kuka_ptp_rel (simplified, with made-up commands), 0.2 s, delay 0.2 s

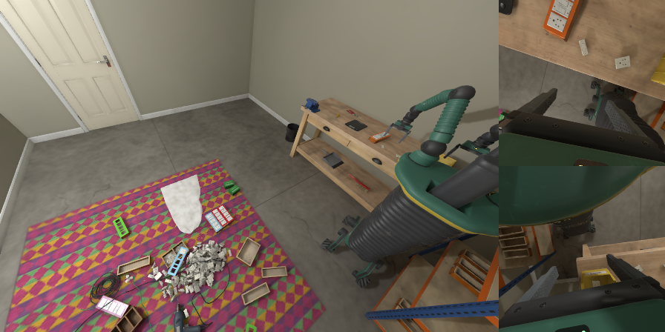R joints -38 7 5 122 -1 52 43, 312 23 1156, 0 0 -100, 0 100 0, 110. L joints 34 24 0 114 1 42 -35, 386 417 1078, 0 0 -100, 0 -100 0, 110. Torso joints 778. Base. Camera -1353 308 1864, 47 51 -72, 78 -62 7

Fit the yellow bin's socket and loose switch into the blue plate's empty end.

R: PTP_REL {A1 0.77, A2 -0.26, A3 -0.52, A4 0.46, A5 0.47, A6 -0.28, A7 -1.57}
L: PTP_REL {A1 -1.05, A2 -0.28, A3 -0.02, A4 0.19, A5 -0.46, A6 0.05, A7 1.37}
SET_base({forward -0.8, left 23.6, turn_left 1.95})
